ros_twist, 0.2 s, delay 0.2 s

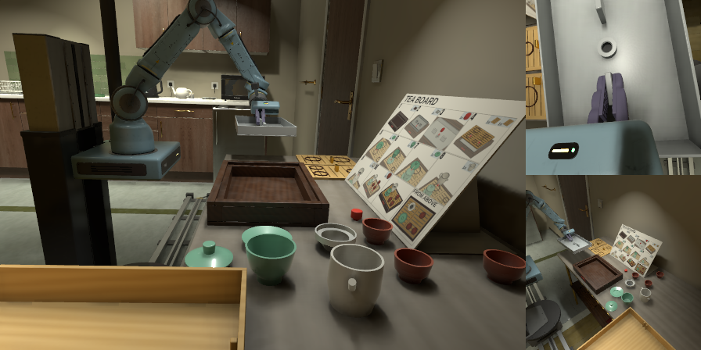R 517 7 968, 6 -76 -64, -100 -8 1, 7. Base. Camera 486 -1133 1098, 4 96 -28, 100 -3 3

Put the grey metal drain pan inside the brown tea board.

twist: {linear: {x: 0.000, y: 0.000, z: 0.000}, angular: {x: 0.00, y: 0.00, z: 0.00}}
gripper: {position: 0.000}
cmd_vel: {linear: {x: 0.000, y: -0.121}, angular: {z: -0.25}}
